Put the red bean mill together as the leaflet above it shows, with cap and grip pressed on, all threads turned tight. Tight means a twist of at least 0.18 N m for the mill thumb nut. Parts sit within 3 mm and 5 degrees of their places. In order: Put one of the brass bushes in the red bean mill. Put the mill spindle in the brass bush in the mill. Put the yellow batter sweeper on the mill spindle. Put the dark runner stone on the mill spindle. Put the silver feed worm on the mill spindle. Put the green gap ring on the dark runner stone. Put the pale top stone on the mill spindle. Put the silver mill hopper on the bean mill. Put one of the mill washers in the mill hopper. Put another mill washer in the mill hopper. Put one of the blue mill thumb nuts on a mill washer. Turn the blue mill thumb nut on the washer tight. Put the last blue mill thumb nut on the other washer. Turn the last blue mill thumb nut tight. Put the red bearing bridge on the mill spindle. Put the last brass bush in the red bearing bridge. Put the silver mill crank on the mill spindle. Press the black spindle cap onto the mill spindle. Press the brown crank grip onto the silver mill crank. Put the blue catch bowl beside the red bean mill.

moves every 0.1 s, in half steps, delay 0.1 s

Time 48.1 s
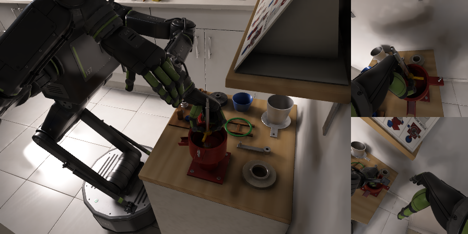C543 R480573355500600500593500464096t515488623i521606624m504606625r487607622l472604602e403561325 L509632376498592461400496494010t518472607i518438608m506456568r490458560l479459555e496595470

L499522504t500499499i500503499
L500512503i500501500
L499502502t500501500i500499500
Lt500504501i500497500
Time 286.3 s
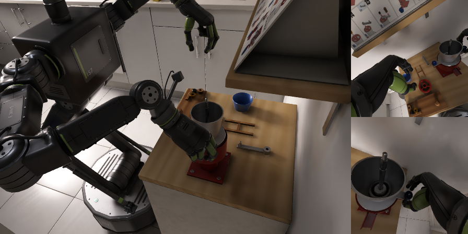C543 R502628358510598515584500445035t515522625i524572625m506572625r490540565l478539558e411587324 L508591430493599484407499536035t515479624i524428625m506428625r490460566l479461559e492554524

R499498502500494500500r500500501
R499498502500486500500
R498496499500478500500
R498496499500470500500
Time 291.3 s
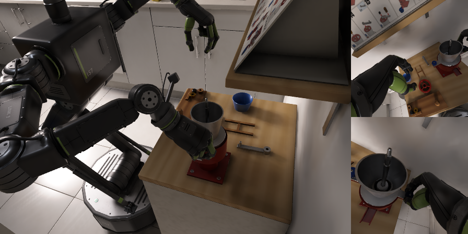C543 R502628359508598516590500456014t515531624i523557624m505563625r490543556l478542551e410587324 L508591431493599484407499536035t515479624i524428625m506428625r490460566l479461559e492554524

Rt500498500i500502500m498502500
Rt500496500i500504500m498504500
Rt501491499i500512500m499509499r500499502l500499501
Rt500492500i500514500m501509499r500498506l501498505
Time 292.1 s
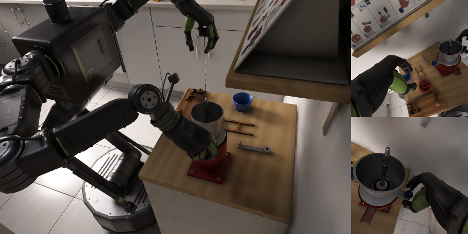C543 R502628358508598516589501455037t515521624i524573625m506573625r490541561l478540555e410587324 L508591430493599484407499536035t515479624i524428625m506428625r490460566l479461559e492554524

Rr500499503
Rr500500502
Rl500500501
Rr500501501 Lt500502500i500497501m500502499
Lt500510501i498488502m499513492
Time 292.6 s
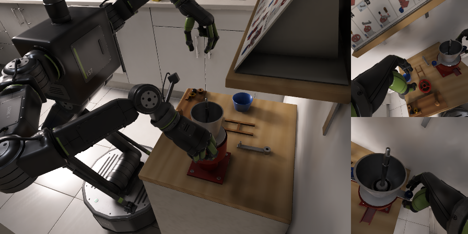C543 R502628358508598516589501455036t515521624i524572625m506572625r490539565l479539559e410587324 L508591430493599484407499536035t515479624i524428625m506428625r490460566l479461559e492554524

Lt500522501i496478501m499522476
Lt500528499i494475499m500525461
Lt500524497i494479496m501514461
Li495488497m501506478
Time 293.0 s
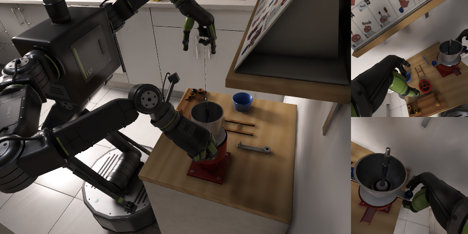C543 R502628358508598516589501455036t515521624i524572625m506572625r490540566l478539560e410587324 L508591430493599484407499536060t515503625i519402626m505455592r490460566l479461559e492554524

Lm501500490
Lm500500496
hold
hold
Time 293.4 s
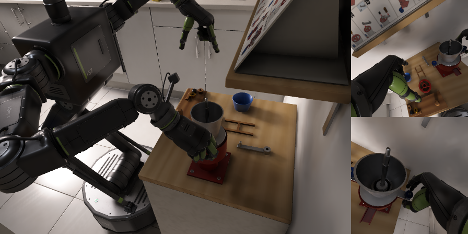C543 R502628358508598516589501455036t515521624i524572625m506572625r490540566l478539560e410587324 L508591430493599484407499536071t515512623i515396624m506457575r490460566l479461559e492554524

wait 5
R499474502 L502524501500506500500t500489502i500506502
R496452499 L506554502497512500500t500482501i500512501
R485442494500498500500 L509580504497518500500t500484501i500512501
R469440488500494500500 L511596505497522500500t500488500i500510499
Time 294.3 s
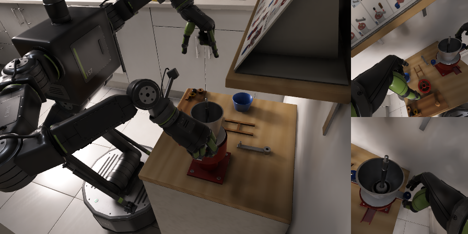C543 R502623358508598516589500455036t515521624i524572625m506572625r490540566l478539560e410585324 L509596430492598484408499540058t515503624i515402626m506457574r490460566l479461559e493558525

R452434477500494500500 L511602505497524500500t500487500i500510499e508558523
R440430474500494500500 L510600503497522500500t500493500i500511500e506554519
R437426471500492500500 L510602503497522500500t500495500i500511500e505554514
R438428472500492500500 L513602502496522502500t500497500i500506500
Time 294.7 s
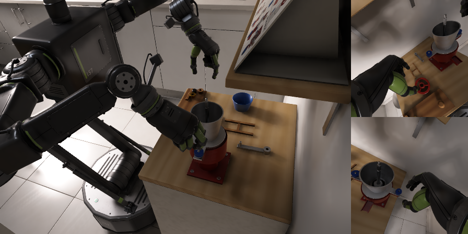C543 R493610354507598516591500458036t515521624i524572625m506572625r490540566l478539560e401581321 L512617431489598484416499554035t515487624i515417625m506457574r490460566l479461559e495570530

R440426471500492500500 L515602503496524502500i500504500
R443430473500494500500 L514602505497522500500t500497500
R454444479502494501500 L512600504497522500500i500504500
R468460486 L510598503499522502500t501491499i501511499m500500498r500500498l500500498e504540491
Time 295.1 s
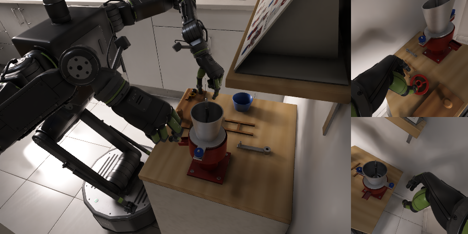C543 R480595347507598516593499463036t515521624i524572625m506572625r490540566l478539560e389578320 L515640431485598484427499568029t515484624i515423625m506457574r490460566l479461559e496582532

R483478493 L509578501499518502500t500499500i500499500m501500500r499500500l500500501
L508552503497512500500m500500501r500500501l500500501
R497496500 L503528502r500500501
L500510503500502500500
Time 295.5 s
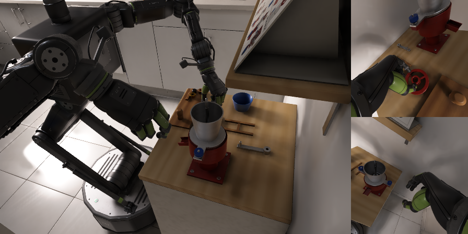C543 R476590345506598517594500465036t515521624i524572625m506572625r490540566l478539560e386577320 L517657431481597485437499577025t515481624i515426625m506457574r490460566l479461560e497589530

hold
hold
hold
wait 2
R498498503
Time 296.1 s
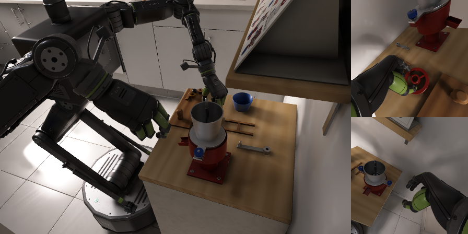C543 R476590345506598517594500465036t515521624i524572625m506572625r490540566l478539560e386577320 L517658431481597486437499578027t515482624i515423625m506457575r490460566l479461560e497590530

hold
hold
R499498502 L500498503
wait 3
L498512499498500499500
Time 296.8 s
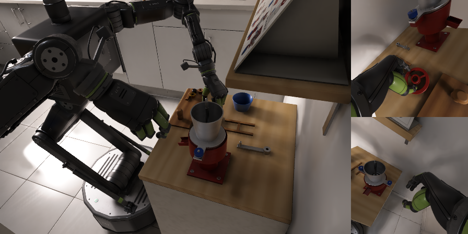C543 R475590345506598517594500465036t515521624i524572625m506572625r490540566l478539560e386577320 L517658431481597486437499578027t515482624i515423625m506457575r490460566l479461560e497590530

L498528496
L497534498
L497528500
L499516502
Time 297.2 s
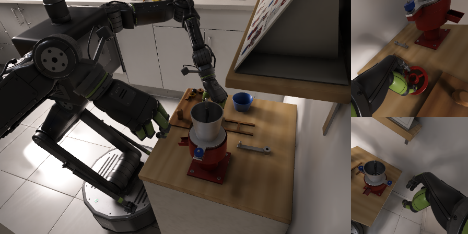C543 R476590345506598517594500465036t515521624i524572625m506572625r490540566l478539560e386577320 L517664431481597485437500578027t515482624i515423625m506457575r490460566l479461560e497593529

hold
hold
Lt500494500i500505500
hold
Lt500494500
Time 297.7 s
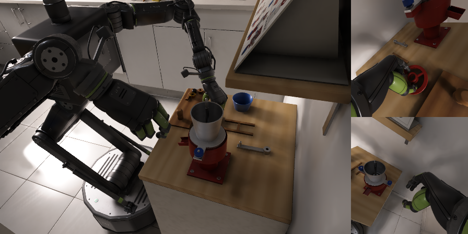C543 R475590345506598517594500465036t515521624i524572625m506572625r490540566l478539560e386577320 L517666431481597485437500578026t515481624i515424625m506457575r490460566l479461560e497594529

Lt500496500i500505500
Lt500496500
Lt500501500i500505500
Li500505500
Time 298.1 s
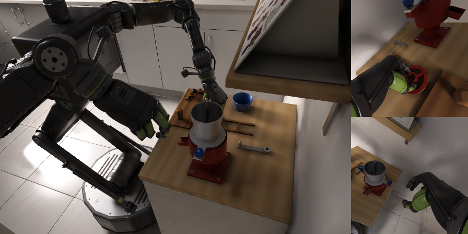C543 R475590345506598517594500465036t515521624i524572625m506572625r490540566l478539560e386577320 L517665431481597485437500578017t515476625i515430625m506457575r490460566l479461560e497594529

Li500505500
Lt500492499i500506499m500500499r500500499l500500499
Lt501484497i501511497m500500497r500500497l500500497
Lt501479495i502517494l501500497
Lm500500497r500500497
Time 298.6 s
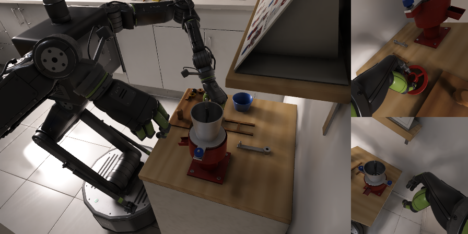C543 R475590345506598517594500465036t515521624i524572625m506572625r490540566l478539560e386577320 L517665431481597485437500578015t515475625i515434625m506457573r490460564l478461558e497594529

Lt501485496i502513496m500500497r500500497l501499498
Lt501490498i502508498m500500497l501499498
Lm500500497r500500497l500500498
Li501509498m500500497r500500497l500500498
Lt501489498i501510498m500500497l500500498
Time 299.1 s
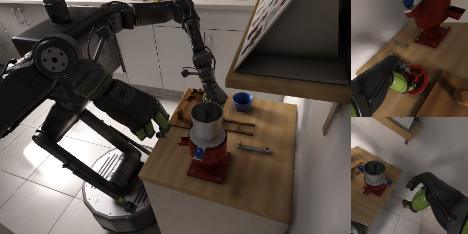C543 R475590345506598517594500465036t515521624i524572625m506572625r490540566l478539560e386577320 L517665431481597485437500578015t515475625i516434625m506457569r490460561l479460555e497594529

Lm500500497r500499497l500499498
Li501511497m500500497l500499498
hold
Lm500499498r500499499l500499499
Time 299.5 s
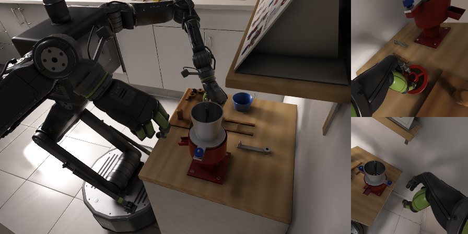C543 R475590345506598517594500465036t515521624i524572625m506572625r490540566l478539560e386577320 L517665431481597485437500578014t515474625i515433626m506456565r490459557l478459552e497594529

hold
L499496502
L499484502r499499499
L497470500
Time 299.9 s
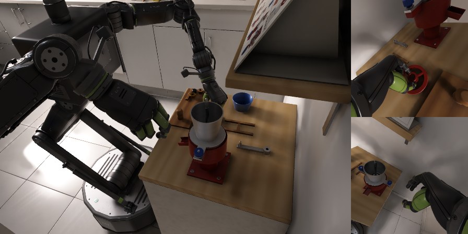C543 R475590345506598517594500465036t515521624i524572625m506572625r490540566l478539560e386577320 L517665431481597485437500578015t515475625i515434625m506456563r490459557l478458551e497594529

L498454499t501488497i502511497m500499500r499498499
L498444496499498502500t501486496i502513496e502472501
L496424482499496502500t501483495i503516495r500499500e506458492
L491408469500494500500t501482495i503518495
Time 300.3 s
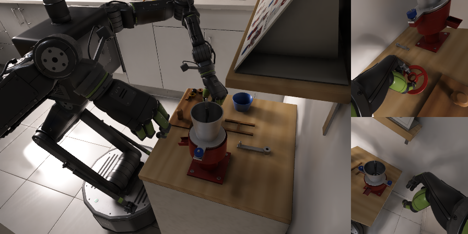C543 R476590345506598517594500465036t515521624i524572625m506572625r490540566l478539560e386577320 L517657430481597485437500577015t515474625i515434625m506455563r489457556l478458551e497590530

L488402459500494500500t502480494i503520494
L487400453500494500500t502478493i503522492
L485402452500494500500
L485404452498494499500e507450456
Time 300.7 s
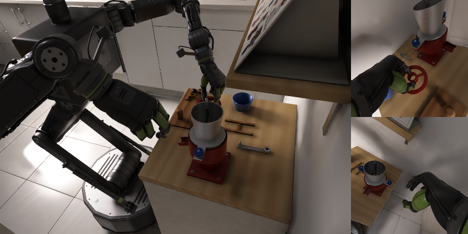C543 R475590345506598517594500465036t515521624i524572625m506572625r490540566l478539560e386577320 L515638422482597484433500575014t514474624i515434625m506455563r490457556l478458551e499581524

L487404451498494499500i504521493e504444454
L487402451500494500500
L485406449500494500500
L486406445500494500500
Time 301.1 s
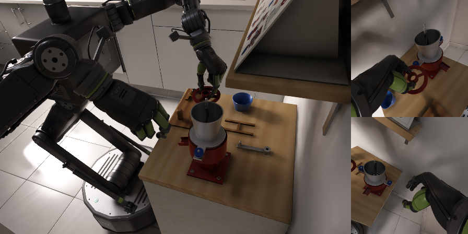C543 R475590345506598517594500465036t515521624i524572625m506572625r490540566l478539560e386577320 L512618411483597483430500571014t514474624i516434625m506455563r490457556l478458551e500570515

L487410443499494502500
L489412437497494500500
L492422430498494499500e485456422
L498432422500494500500t504478493e480460411
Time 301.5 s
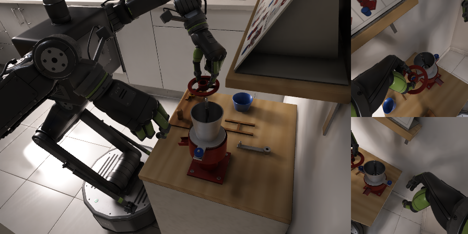C543 R475590345506598517594500465036t515521624i524572625m506572625r490540566l478539560e386577320 L509599398483597482427500568014t514473624i516434625m506455563r490457556l478458551e499561501

L502446420500496500500e478474412
L506464428498496499500
L507490450
L504514474498502499500
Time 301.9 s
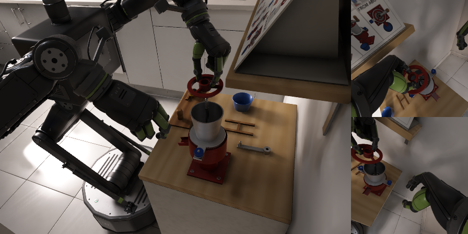C543 R475590345506598517594500465036t515521624i524572625m506572625r490540566l478539560e386577320 L509589381483597482425499566014t515473624i516434626m506455563r490457556l478458551e494555483

L501544491498512499500
L502560501498522499500
L500556503500522500500
L500542503500518500500
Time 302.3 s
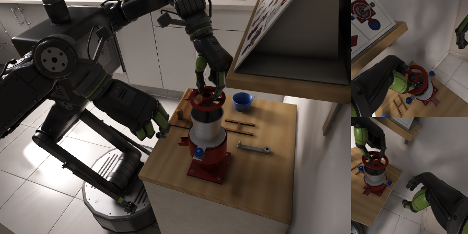C543 R475590345506598517594500465036t515521624i524572625m506572625r490540566l478539560e386577320 L510597377483597483430500572014t515473624i516434626m506455563r490457556l478458551e496561480

L497520500498512499500
L498504503
hold
hold
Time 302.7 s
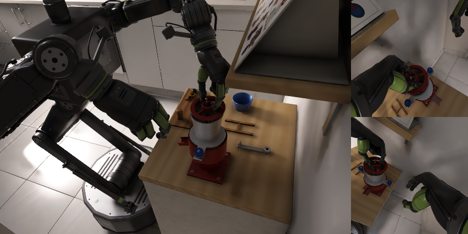C543 R475590345506598517594500465036t515521624i524572625m506572625r490540566l478539560e386577320 L510603376481597484437501578014t515473624i516434626m506455563r490457556l478458551e497566480

hold
Lt504478494
hold
hold
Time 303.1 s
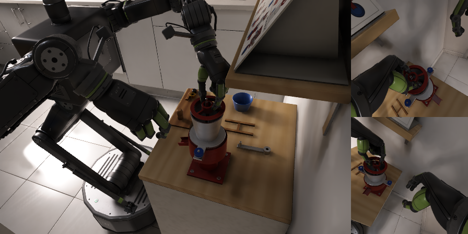C543 R475590345506598517594500465036t515521624i524572625m506572625r490540566l478539560e386577320 L510603377481597484437501578014t515473624i516434626m506455563r490457556l478458551e497566480

L498496503
hold
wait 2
L498500506499500504500
L499502509500500507500e500500503
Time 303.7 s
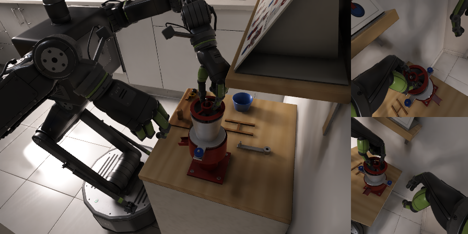C543 R475590345506598517594500465036t515521624i524572625m506572625r490540566l478539560e386577320 L510603377481597484437501578014t516474625i516434626m506455563r490457556l478458551e497566480

L499504509500498507500
L499504509498498506500
L497510508
L499512504
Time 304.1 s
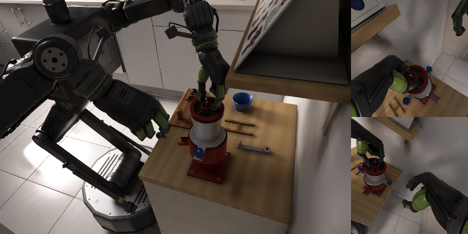C543 R475590345506598517594500465036t515521624i524572625m506572625r490540566l478539560e386577320 L510605378477596484437498577014t516474625i516434626m506455563r490457556l478458551e498566482

hold
L499500502
L498496503
hold
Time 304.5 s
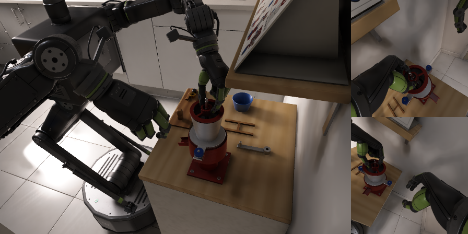C543 R476590345506598517594500465036t515521624i524572625m506572625r490540566l478539560e386577320 L510607378476596483437498577014t516474625i516434626m506455563r490457556l478458551e498568482

hold
L498500503
L499504502t502483495i501516495
L499504502t500494499i500506499
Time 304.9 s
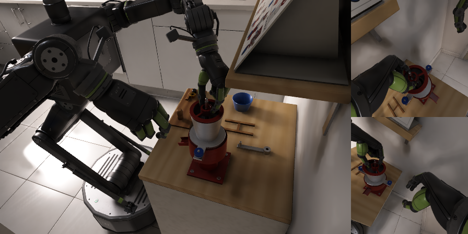C543 R475590345506598517594500465036t515521624i524572625m506572625r490540566l478539560e386577320 L510607378476596483437498577014t516474625i516434626m506455563r490457556l478458551e498568482

Lt500501500i500499500
Lt500503500i501497500
L499500504t500504500i501495500
Lt500508500i500491500m500501505r500502503l501502502
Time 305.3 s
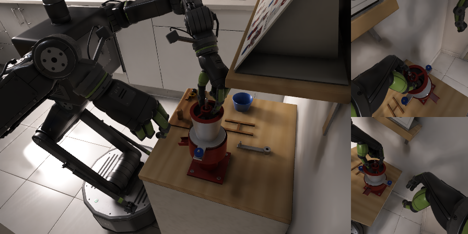C543 R475590345506598517594500465036t515521624i524572625m506572625r490540566l478539560e386577320 L510607378476596483437498577018t516476625i516432626m506455563r490457556l478458551e498568482

Lt499508499i499492500m500502507r500501503l500501503
Lt499504500i499496500m500502507r500502506l501502506
Lt499500500i499500500m500500506r500501504
Lm500500504l500500503
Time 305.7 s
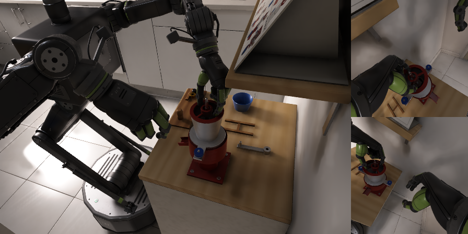C543 R475590345506598517594500465036t515521624i524572625m506572625r490540566l478539560e386577320 L510608378476596483437498577028t515483624i516424626m506457569r490458560l478460555e498568482

Lt500499500m500500503r500500502l500500502
L498496503r500500502l500500502
L498494503r500500502
Lr500500502
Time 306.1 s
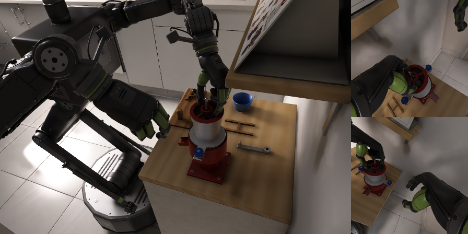C543 R475590345506598517594500465036t515521624i524572625m506572625r490540566l478539560e386577320 L510608378476596483437498577027t515482625i515424626m506457574r490459564l478461559e498568482

hold
hold
L499484502
L499472502
L498468503
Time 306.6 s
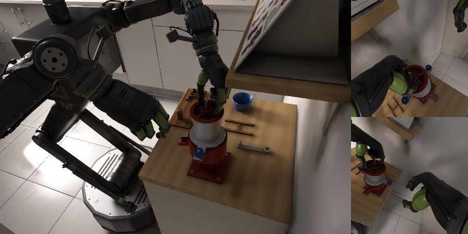C543 R475590345506598517594500465036t515521624i524572625m506572625r490540566l478539560e386577320 L510606378476596483437498577027t515482625i515424626m506457574r490459565l478461559e498568482

L499474504
L499484504
hold
hold
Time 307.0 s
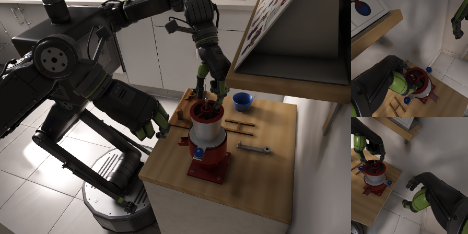C543 R475590345506598517594500465036t515521624i524572625m506572625r490540566l478539560e386577320 L510601378476596483437498577027t515482625i515424626m506457574r490459565l478461559e498566482

hold
hold
hold
L500498503
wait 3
Li500499500m500500501
Lt500507501i501491501m499499510
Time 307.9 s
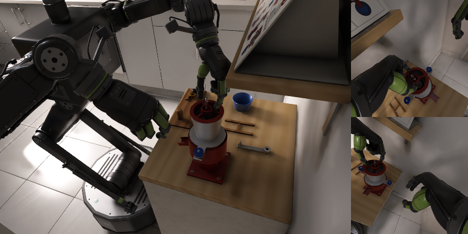C543 R475590345506598517594500465036t515521624i524572625m506572625r490540566l478539560e386577320 L510602378476596483437498577027t515482625i515424626m506457574r490459565l478461559e498566482

Lt500517501i504480501m498485535
Lt500525499i504476499m498463547
Lt500523497i505483498m499443537
Li506489497m502457516
